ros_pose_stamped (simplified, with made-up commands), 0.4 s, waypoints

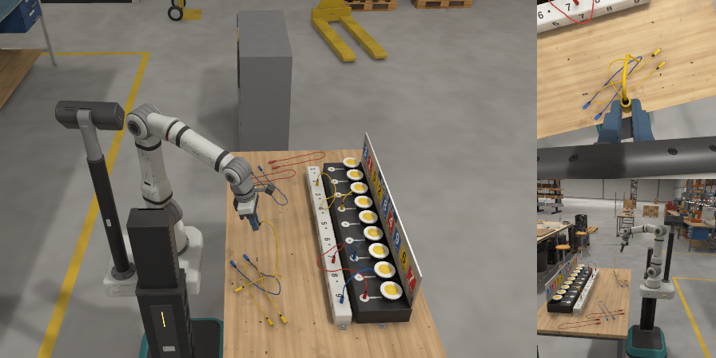R -143 -345 348, -5 -25 -97, -99 15 1, 12. Base. Camera -1344 -327 1480, 79 -4 -62, -4 -100 1
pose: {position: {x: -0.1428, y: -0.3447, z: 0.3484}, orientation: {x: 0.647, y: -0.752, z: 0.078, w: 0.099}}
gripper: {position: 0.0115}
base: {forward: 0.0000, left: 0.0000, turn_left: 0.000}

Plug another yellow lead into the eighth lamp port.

pose: {position: {x: -0.1297, y: -0.3552, z: 0.4688}, orientation: {x: 0.550, y: -0.782, z: 0.162, w: 0.243}}
gripper: {position: 0.0000}
base: {forward: 0.0001, left: 0.0000, turn_left: 0.000}
